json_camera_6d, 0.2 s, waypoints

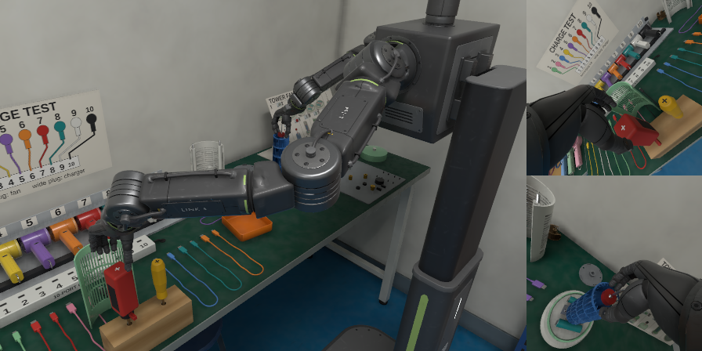R 65 -152 1453, -3 88 48, -62 -39 67, 37, tips 13 14 105, 20 63 105, 6 63 105, -8 34 55, -18 33 50. L -283 158 803, -8 91 42, 67 36 -65, 61, tips 13 -3 104, 18 -76 105, 4 -76 106, -10 -76 102, -23 -75 92. Base. Camera 1582, 2 -88 -48
{"right": {"position": [0.065, -0.152, 1.453], "rotation": [-0.780, 0.279, -0.560, -0.625, -0.394, 0.674], "gripper": 0.037, "thumb": [0.013, 0.014, 0.105], "index": [0.020, 0.063, 0.105], "middle": [0.006, 0.063, 0.105], "ring": [-0.008, 0.034, 0.055], "little": [-0.018, 0.033, 0.050]}, "left": {"position": [-0.283, 0.158, 0.803], "rotation": [0.741, -0.225, 0.632, 0.666, 0.358, -0.654], "gripper": 0.061, "thumb": [0.013, -0.003, 0.104], "index": [0.018, -0.076, 0.105], "middle": [0.004, -0.076, 0.106], "ring": [-0.010, -0.076, 0.102], "little": [-0.023, -0.075, 0.092]}, "base": [0.000, 0.000, 0.000]}

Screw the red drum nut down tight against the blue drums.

{"right": {"position": [0.065, -0.153, 1.452], "rotation": [-0.790, 0.273, -0.550, -0.613, -0.399, 0.682], "gripper": 0.041, "thumb": [0.012, 0.011, 0.105], "index": [0.020, 0.066, 0.105], "middle": [0.006, 0.066, 0.106], "ring": [-0.009, 0.034, 0.055], "little": [-0.018, 0.033, 0.049]}, "left": {"position": [-0.282, 0.158, 0.803], "rotation": [0.740, -0.217, 0.637, 0.667, 0.359, -0.652], "gripper": 0.061, "thumb": [0.013, -0.002, 0.105], "index": [0.017, -0.076, 0.106], "middle": [0.004, -0.077, 0.106], "ring": [-0.010, -0.077, 0.102], "little": [-0.023, -0.077, 0.091]}, "base": [0.000, 0.000, 0.000]}
